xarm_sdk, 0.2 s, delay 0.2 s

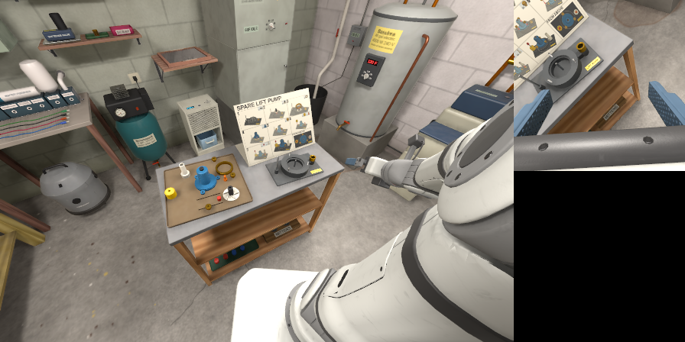R 437 -177 291, 76 3 -65, -17 -96 -24, 110. Base. Camera 0 154 730, 67 4 -74, 6 -100 0
arm.set_servo_cartesian([436.7, -176.8, 291.4, -160.1, -45.9, -24.4])
arm.set_gripper_position(850)
base.move(0.0, 0.0, 0.0)

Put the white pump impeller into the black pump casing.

arm.set_servo_cartesian([438.9, -174.5, 290.5, -160.2, -45.8, -24.4])
base.move(38.6, 3.9, 7.5)
